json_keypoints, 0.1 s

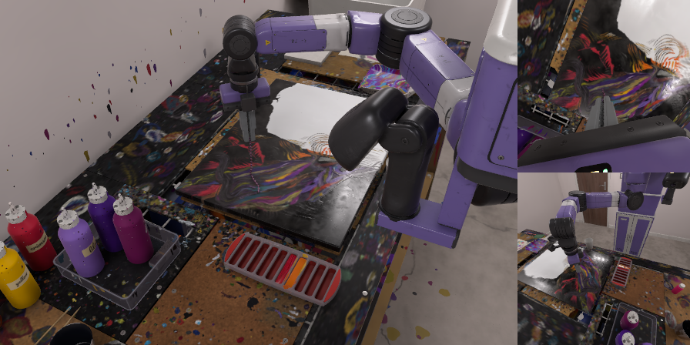R 861 -166 166, -1 0 -100, -76 -65 0, 5. Camera 376 634 880, 37 -64 -67, -89 -46 -5
{"arm": {"points": [861.5, -166.6, 286.4, 870.0, -158.2, 166.3, 851.2, -174.0, 166.4]}}

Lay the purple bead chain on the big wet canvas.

{"arm": {"points": [877.0, -185.2, 257.9, 886.9, -176.4, 137.9, 866.3, -193.8, 138.0]}}
